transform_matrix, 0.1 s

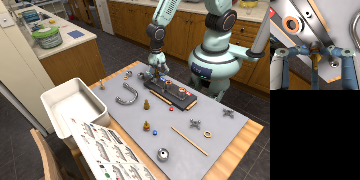R 400 -98 953, 0 1 -100, 41 -91 -1, 32, tips 0 -25 132, 20 12 133, -20 12 133. Base. Camera 896 406 1472, -41 -63 -66, -77 62 -12
matrix: 0.913 0.407 0.000 0.400 0.407 -0.913 0.007 -0.098 0.003 -0.006 -1.000 0.953; gripper: 0.032; thumb: 0.000 -0.025 0.132; index: 0.020 0.012 0.133; middle: -0.020 0.012 0.133
base: 0.000 0.000 0.000

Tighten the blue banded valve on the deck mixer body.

matrix: 0.617 0.787 0.005 0.400 0.787 -0.617 0.001 -0.098 0.004 0.003 -1.000 0.953; gripper: 0.031; thumb: 0.000 -0.024 0.132
